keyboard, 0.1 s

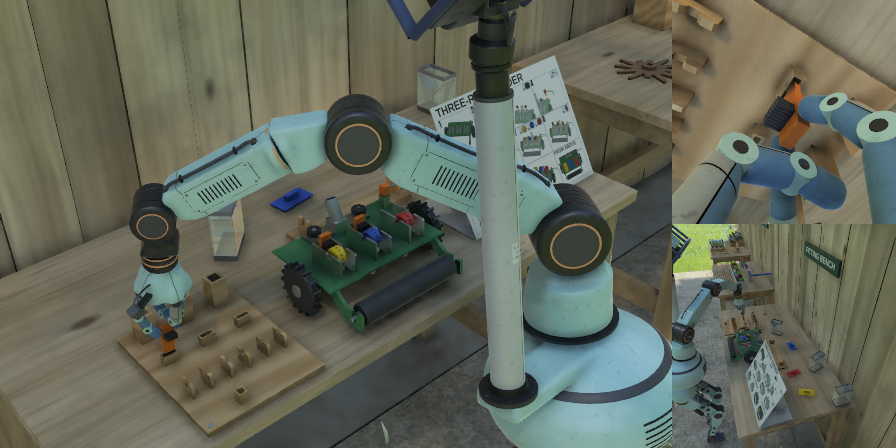R -330 972 1169, -6 100 6, -65 -8 76, 30, tips 0 29 103, 18 10 148, -18 9 147. Base. Camera 1054, -2 55 84, 100 4 0

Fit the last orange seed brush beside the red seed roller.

> d8 r14 w7 x15
